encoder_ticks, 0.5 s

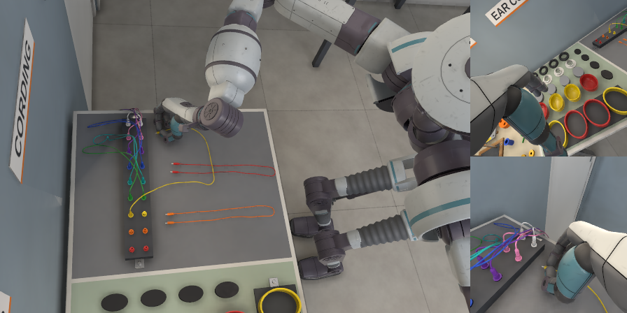R joints 124 44 -100 119 -136 100 -26, 752 -178 -1, 39 15 -91, 34 -94 0, 0, tips 25 47 133, 27 68 135, 8 54 92. L joints 4 69 76 133 89 -100 22, 435 518 252, 0 0 -100, -100 0 0, 119, tips 21 14 152, 30 -130 154, 6 -130 154. Torso joints 281. Base. Camera 805 437 1068, -22 -44 -87, -98 11 19
3459,2553,907,3405,504,3191,1750,0,25,47,133,27,68,135,8,54,92,2098,2830,2918,3557,3058,912,2300,119,21,14,152,30,-130,154,6,-130,154,281,0,0,2048

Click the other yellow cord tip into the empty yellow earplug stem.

3481,2556,924,3411,533,3205,1724,0,25,50,131,28,64,134,8,54,84,2099,2830,2918,3557,3058,912,2300,119,21,14,152,30,-130,154,6,-130,154,281,0,0,2048
